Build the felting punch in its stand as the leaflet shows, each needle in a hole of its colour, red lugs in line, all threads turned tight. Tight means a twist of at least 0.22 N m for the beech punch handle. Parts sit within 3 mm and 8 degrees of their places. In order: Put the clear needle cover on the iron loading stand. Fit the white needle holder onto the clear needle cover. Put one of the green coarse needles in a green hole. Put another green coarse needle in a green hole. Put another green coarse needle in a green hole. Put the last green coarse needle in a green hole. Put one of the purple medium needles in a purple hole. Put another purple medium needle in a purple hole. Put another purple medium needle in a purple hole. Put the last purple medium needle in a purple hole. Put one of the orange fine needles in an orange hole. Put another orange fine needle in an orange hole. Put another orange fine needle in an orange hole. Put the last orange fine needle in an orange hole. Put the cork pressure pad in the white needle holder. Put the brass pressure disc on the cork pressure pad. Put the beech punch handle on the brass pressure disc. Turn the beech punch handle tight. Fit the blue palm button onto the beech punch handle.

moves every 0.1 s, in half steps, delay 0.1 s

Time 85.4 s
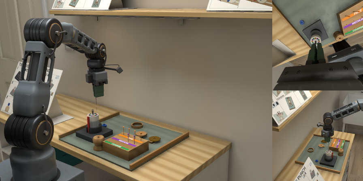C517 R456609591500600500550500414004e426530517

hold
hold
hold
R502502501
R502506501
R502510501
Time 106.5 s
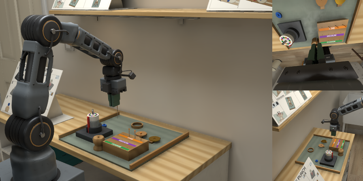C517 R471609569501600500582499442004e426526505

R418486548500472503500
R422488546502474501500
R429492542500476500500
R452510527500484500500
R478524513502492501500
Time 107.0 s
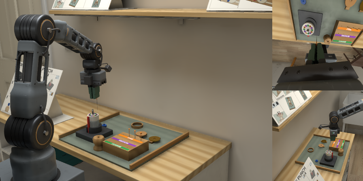C517 R450606582501600499593499464004e422526508

R495518503
hold
R500502500
hold
hold
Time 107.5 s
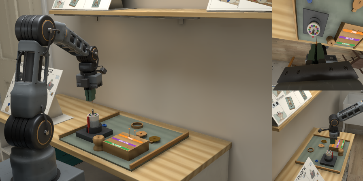C517 R449609582500600500594500466004e422527509

hold
R500502500
R502506501
R502510501
R500510500
R500508500
hold
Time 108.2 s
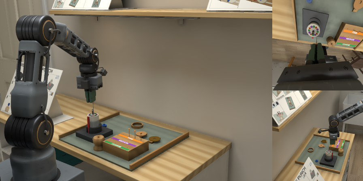C517 R449611583500600500594500466004e423527510

hold
hold
R500516500
R500536500
R500554500
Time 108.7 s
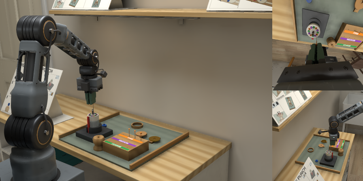C517 R449615583500600500594500466004e423527511

R498562499
R498554499
R498538499500500500512
R500520500
R500508500
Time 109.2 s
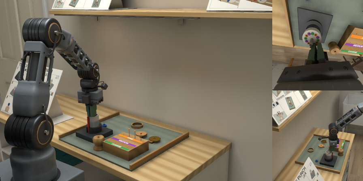C517 R449627583500600500594500465004e425530517

R500502500
hold
hold
hold
hold
R500478500
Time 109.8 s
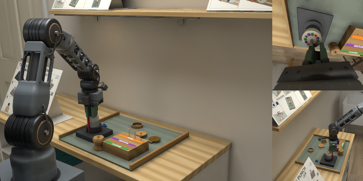C517 R449627583500600500594500465016e425530517

R504456498
R523446488500504500500
R547448480500512500500
R567466471500518500500
R581488465500520500500
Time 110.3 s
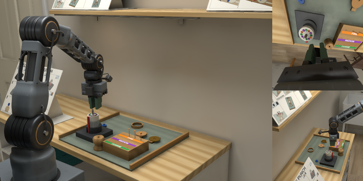C517 R458615578500600500591500458016e425527510

R585502463500522500500
R587510461498522499500
R585522463498520499500
R581534465500516500500
R574546467500514500500
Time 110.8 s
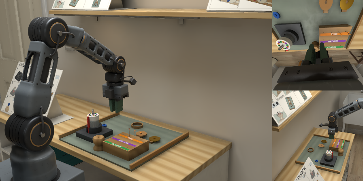C517 R479619569500600500582500443016e432529510

R565552471498514499500
R543548481498512499500
R522538490501510498500
R508520494501506498500
R501506498
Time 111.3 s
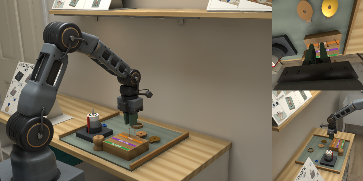C517 R491630564500600500575500434016e442533514

hold
hold
R499516502
R500530503500500500484
R500524503
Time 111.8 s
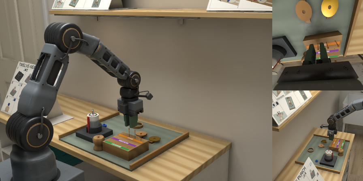C517 R491634564500600500575500434016e443534516

hold
R498502499
hold
hold
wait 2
R500474500
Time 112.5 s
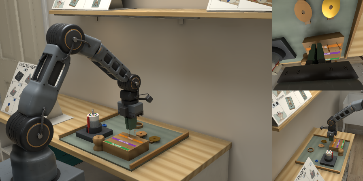C517 R491635564500600500575500434004e443534516

R500446500
R499416502
R492404506
R471410525
R449430543
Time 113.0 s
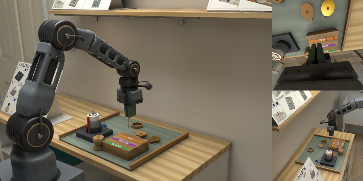C517 R490616565500600500575500434004e435529510

R430456559
R419478565
R415488570
R417488571
R418490569
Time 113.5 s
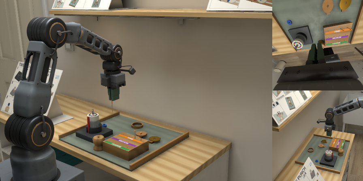C517 R469607582501600500575499434004e429529514

R425494562
R448508542
R473524522
R492520509
hold
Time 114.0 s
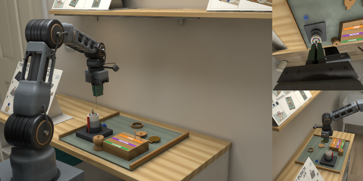C517 R455608594500600500575500434004e427531519

hold
hold
hold
R500502500
R500504500
R500508500
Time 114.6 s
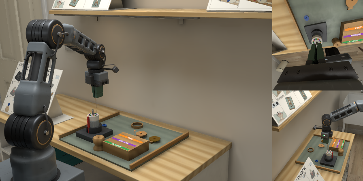C517 R455609594500600500575500434004e427531519

R500510500
R500510500
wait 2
R500500500
hold
R500502500
R500518500
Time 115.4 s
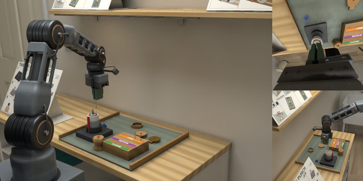C517 R455611594500600500575500434004e427531520

R500536500
R500552500
R498560499
R498554499
R500538500500500500512
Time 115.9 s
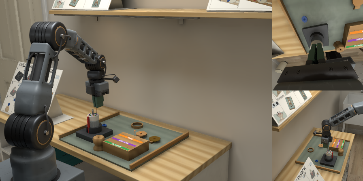C517 R455623594500600500575500434004e429534525

R500520500
R500508500
hold
hold
hold
